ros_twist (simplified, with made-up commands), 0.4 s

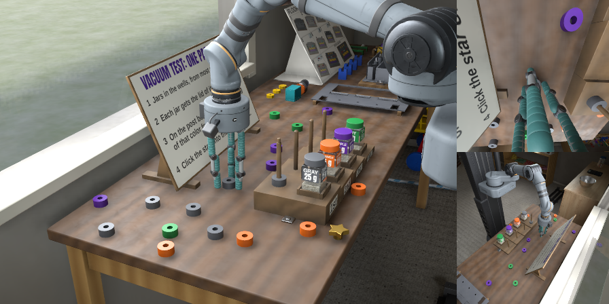R 593 -31 16, 0 0 -100, -69 -72 0, 42. Base. Camera 71 939 590, 43 -80 -42, -89 -46 -4

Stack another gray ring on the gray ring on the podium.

twist: {linear: {x: 0.000, y: 0.000, z: 0.000}, angular: {x: 0.00, y: 0.00, z: 0.00}}
gripper: {position: 0.024}
cmd_vel: {linear: {x: 0.000, y: 0.000}, angular: {z: 0.000}}
